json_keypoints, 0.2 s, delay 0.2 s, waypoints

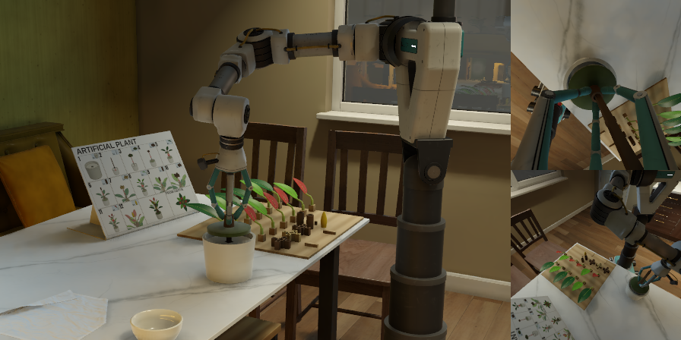R 487 -84 162, 1 -23 -97, -9 -97 23, 22, tips 0 -17 199, 15 9 200, -15 9 199. Base. Camera 656 1736 698, -13 -97 -22, -99 13 1
{"arm": {"points": [486.3, -56.0, 278.9, 489.3, -64.0, 157.4, 485.6, -104.3, 167.1], "thumb": [0.0, -16.7, 199.5], "index": [14.6, 9.0, 199.7], "middle": [-15.4, 8.9, 199.0]}, "base": [0.0, 0.0, 0.000]}

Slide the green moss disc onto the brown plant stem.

{"arm": {"points": [486.5, -54.8, 256.1, 488.0, -70.9, 136.5, 485.7, -96.7, 142.9], "thumb": [0.0, -12.8, 197.6], "index": [9.5, 6.0, 197.7], "middle": [-8.1, 6.0, 196.4]}, "base": [0.0, 0.5, 0.000]}
